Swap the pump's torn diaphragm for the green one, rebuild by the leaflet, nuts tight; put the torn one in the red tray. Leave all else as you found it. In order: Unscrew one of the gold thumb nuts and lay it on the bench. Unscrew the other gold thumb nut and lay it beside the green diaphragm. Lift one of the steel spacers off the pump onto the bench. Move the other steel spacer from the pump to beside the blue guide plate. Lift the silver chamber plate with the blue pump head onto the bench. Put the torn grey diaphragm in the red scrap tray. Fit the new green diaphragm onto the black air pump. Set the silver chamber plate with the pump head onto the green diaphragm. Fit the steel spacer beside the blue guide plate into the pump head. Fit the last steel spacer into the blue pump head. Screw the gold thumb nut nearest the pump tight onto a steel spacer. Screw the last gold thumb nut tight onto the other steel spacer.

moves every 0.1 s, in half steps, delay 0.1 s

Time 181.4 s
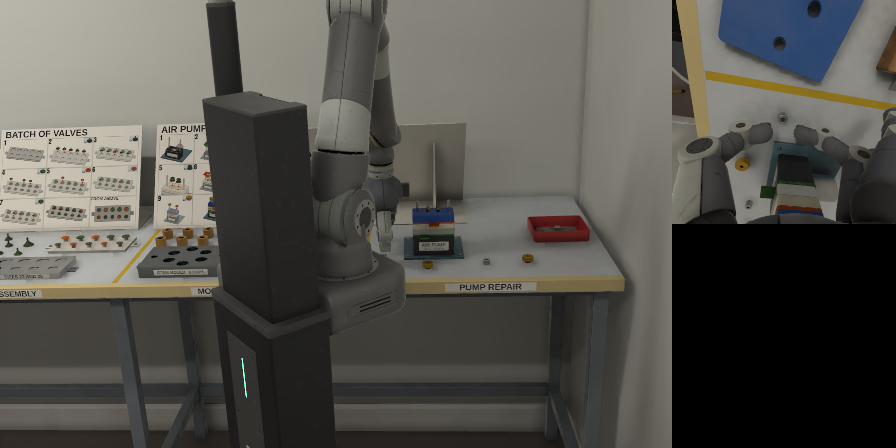C519 R518671688500600502496498600025t500474658i530625657m500522660r470625657e508526623

R500514500t500500501
R500526500r500501499
R500530498r500503497
R500526498r500503497
R498520498t500500499r500504496
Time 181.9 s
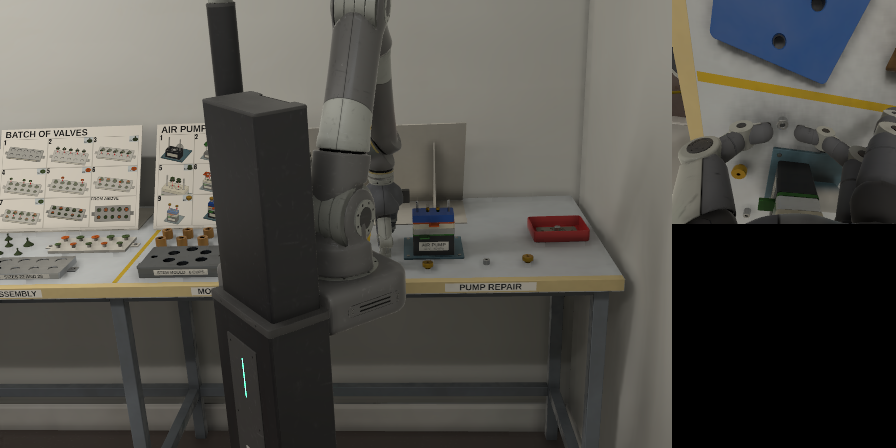C519 R518676687500600502496498600025t500474658i530624658m500523660r470621660e511528628

R500514500r500503497
R500508500
hold
Rr500503497
Rt500504500i500501499m500496500r500505495
Rt500505500r500505495
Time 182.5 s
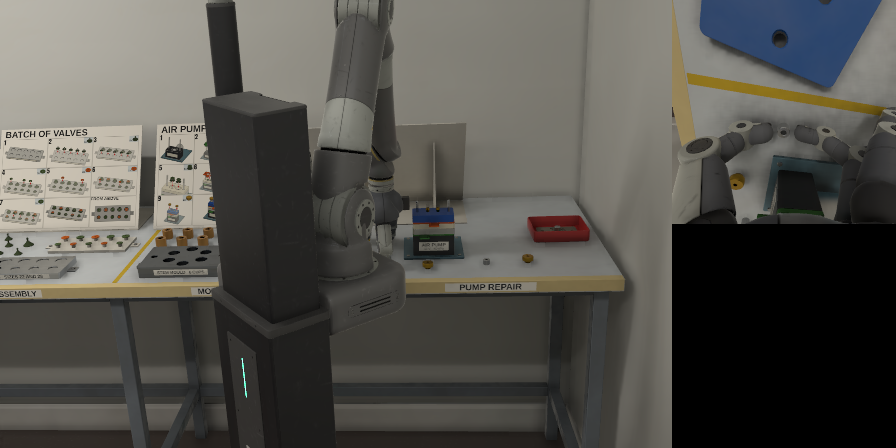C519 R518679688500600502496498600025t500475658i530623658m500523660r470619662e511529630

Rm500495500
Rt500504500m500495500
Rm500495500
Rt500503500m500495500
Rt500499499m500499499
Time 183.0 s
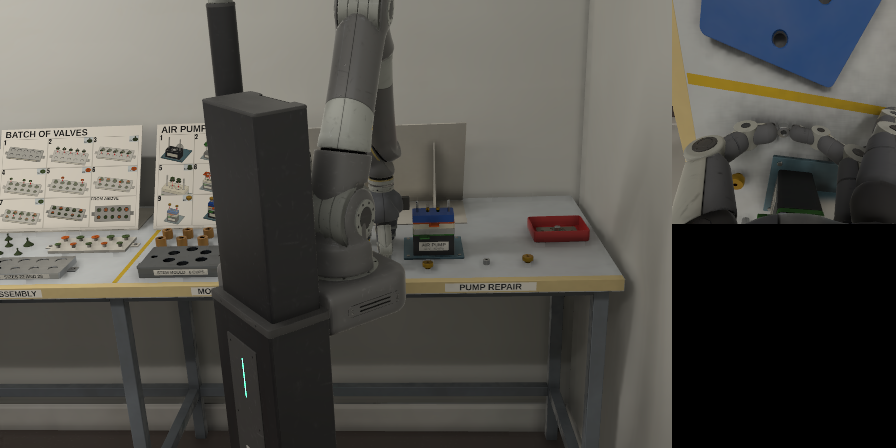C519 R518679688500600502496498600013t500480658i530623659m500516660r470619662e511529630

Rt500501498i500499500m500496497r500503497
Rt500504497i500496504m500492495r500499501
Ri500493506r500495504
Rt500506498i500493506m500492497r500494504
Ri500492506r500494505
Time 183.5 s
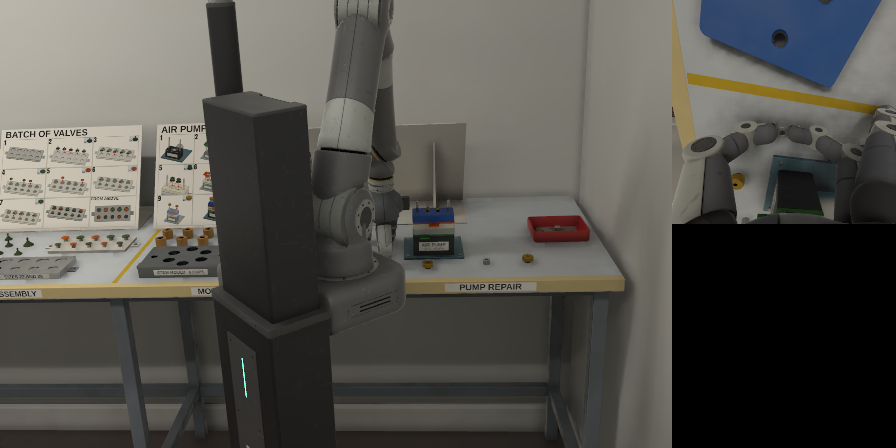C519 R518679688500600502496498600011t500480657i530616665m500514659r470615665e511529630

Rr500493505
Ri500495503m500492497r500492505
Ri500496503r500493505
R500500498
R500490496r500494504
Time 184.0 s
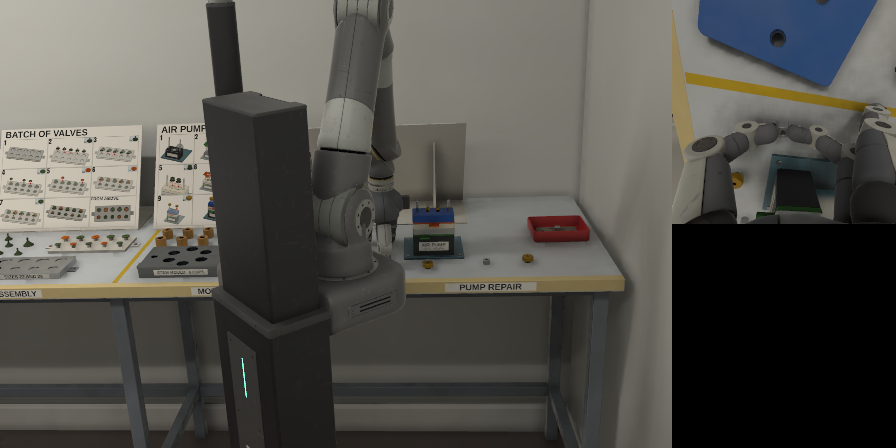C519 R518678688500600504496496600010t500481657i530610669m500514660r470610669e511528629

R500474498i500498501m500491496r500498501
R504450502
R512430505r500499500
R529422507r500497502
R541422512r500495503
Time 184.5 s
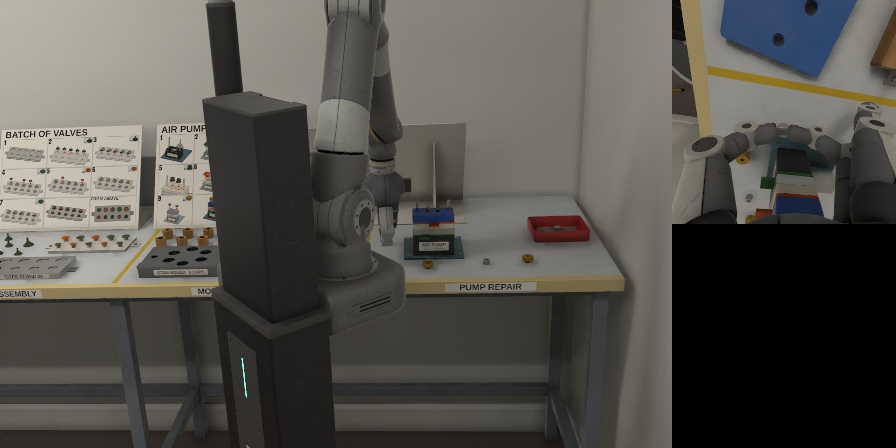C519 R521664688500600503496497600010t500481657i530603673m500514659r470605672e506524619

R552422517
R556424517
R556426517
R554432517
R541456512
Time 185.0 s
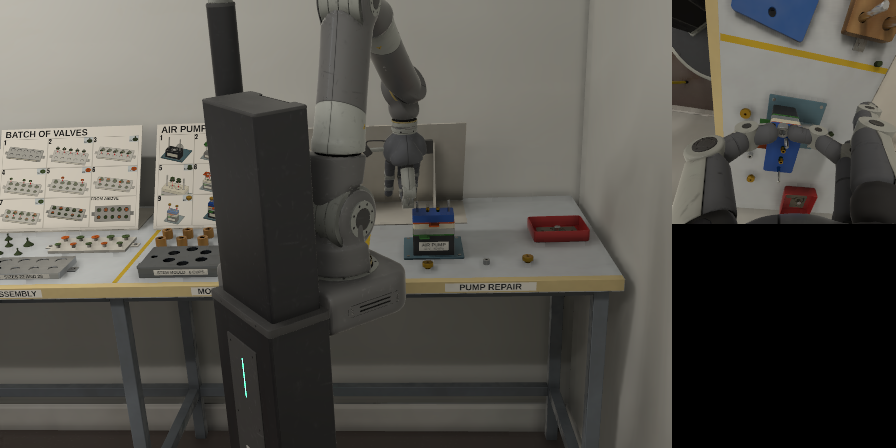C519 R536643693499600503496497600010t500481657i530603673m500514659r470602674e504523613

R531484509
R517506507500502500500
R506518501
R502514500
hold
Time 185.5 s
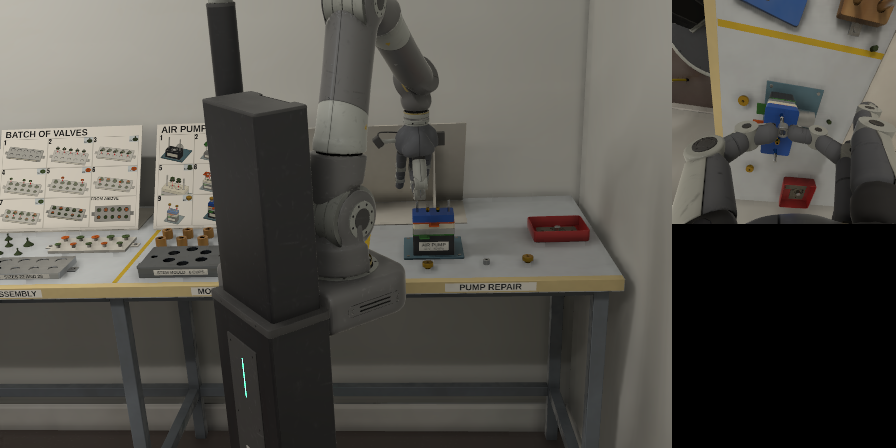C519 R540643694499600503496497600010t500481657i530603673m500514659r470602674e507524615

hold
hold
R498502498
R500506500
R500510500
R500512500
